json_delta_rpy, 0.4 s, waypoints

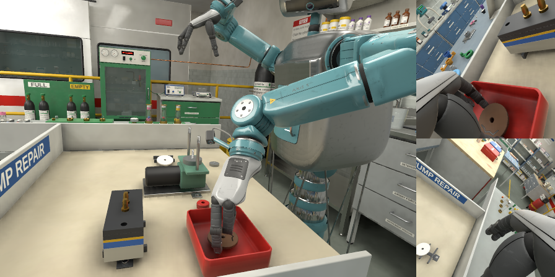R 465 -33 368, 0 0 -100, 100 0 0, 96, tips 15 -12 123, 21 106 124, 4 106 125. L 445 467 21, 0 0 -100, -43 -90 0, 34, tips 15 -13 124, 15 -80 126, 6 -45 63. Base. Camera 535 834 284, -13 -96 -24, -99 12 6

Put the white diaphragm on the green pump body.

{"right": {"position": {"x": -0.2, "y": -0.1, "z": 0.2}}, "left": {"position": {"x": 0.1, "y": 0.1, "z": 0.1}, "grip": 0.45, "thumb": {"thumb_x": -0.1, "thumb_y": 7.0, "thumb_z": 0.0}, "index": {"index_x": 0.0, "index_y": -7.0, "index_z": 0.0}, "middle": {"middle_x": 0.0, "middle_y": 1.0, "middle_z": 6.0}}, "base": {"forward": -0.1, "left": -0.1, "turn_left": 0.0}}
